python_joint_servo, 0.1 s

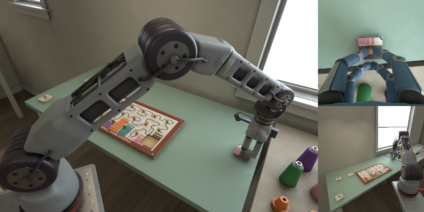R joints 99 48 74 0 58 -38, 205 -672 32, 0 0 -100, 49 -87 0, 6, tips 18 -12 146, 18 10 146, -18 3 146, -18 -7 146. Torso joints 334. Base. Camera -123 -160 604, 74 -32 -59, -39 -92 1
arm.servo_j([1.721, 0.834, 1.298, 0.005, 1.014, -0.663])
arm.gripper.move(0.006)
arm.move_thumb(0.018, -0.012, 0.146)
arm.move_index(0.018, 0.010, 0.146)
arm.move_middle(-0.018, 0.003, 0.146)
arm.move_ring(-0.018, -0.007, 0.146)
torso.move(0.334)
base.move(0.000, 0.000, 0.000)

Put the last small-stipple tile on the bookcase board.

arm.servo_j([1.715, 0.797, 1.306, -0.004, 1.037, -0.653])
arm.gripper.move(0.000)
arm.move_thumb(0.018, 0.001, 0.141)
arm.move_index(0.018, -0.009, 0.137)
arm.move_middle(-0.018, -0.016, 0.136)
arm.move_ring(-0.018, 0.011, 0.136)
